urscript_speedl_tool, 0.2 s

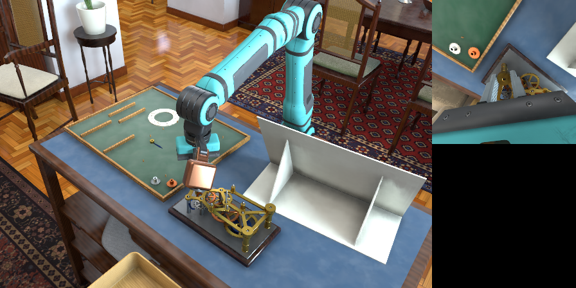R -28 722 796, 1 100 0, 98 -1 17, 27. Base. Camera 820, 2 61 79, 100 -3 0

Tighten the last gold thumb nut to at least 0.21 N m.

speedl(in_tool([0.000, 0.000, 0.000, -0.01, -0.01, 2.02]), a=5)
rq_move(207)
set_base([0.000, 0.000, 0.00])
